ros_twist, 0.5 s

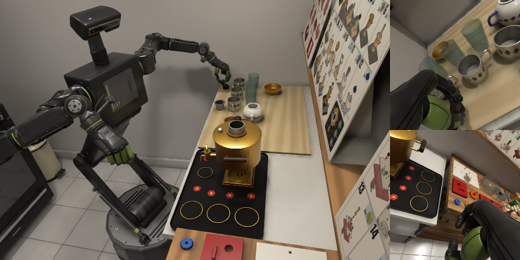R 390 -299 258, 0 0 -100, 100 0 0, 8, tips 17 31 106, 18 64 108, 7 43 74, -10 41 66, -22 39 60. L 226 640 96, 0 -1 -100, -94 -34 0, 18, tips 15 -26 124, 24 -57 125, 6 -62 125, -10 -41 57, -22 -42 52. Base. Camera 1024 -708 827, -51 65 -56, 83 55 -12

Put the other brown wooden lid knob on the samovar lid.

right_twist: {linear: {x: 0.000, y: -0.001, z: 0.000}, angular: {x: 0.00, y: 0.00, z: 0.00}}
right_gripper: {position: 0.008}
right_thumb: {thumb_x: 0.000, thumb_y: 0.000, thumb_z: 0.000}
right_index: {index_x: 0.000, index_y: 0.000, index_z: 0.000}
right_middle: {middle_x: 0.000, middle_y: 0.000, middle_z: 0.000}
right_ring: {ring_x: 0.000, ring_y: 0.000, ring_z: 0.000}
right_little: {little_x: 0.000, little_y: 0.000, little_z: 0.000}
left_twist: {linear: {x: 0.018, y: -0.024, z: 0.227}, angular: {x: 0.02, y: 0.01, z: 0.06}}
left_gripper: {position: 0.002}
left_thumb: {thumb_x: 0.000, thumb_y: -0.006, thumb_z: -0.004}
left_index: {index_x: 0.000, index_y: 0.004, index_z: -0.002}
left_middle: {middle_x: 0.000, middle_y: 0.003, middle_z: -0.003}
left_ring: {ring_x: -0.002, ring_y: -0.004, ring_z: -0.002}
left_little: {little_x: 0.000, little_y: 0.000, little_z: 0.000}
cmd_vel: {linear: {x: 0.000, y: 0.000}, angular: {z: 0.000}}
